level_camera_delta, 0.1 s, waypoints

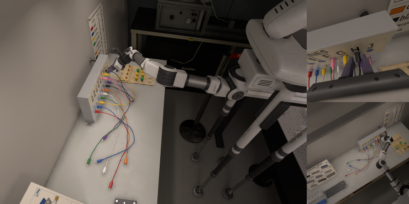R -235 785 986, -71 70 7, 10 1 99, 25. Base. Camera 1760, 6 74 67, 100 -9 0

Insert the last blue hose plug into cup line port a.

R507489500500500500500 B500500500
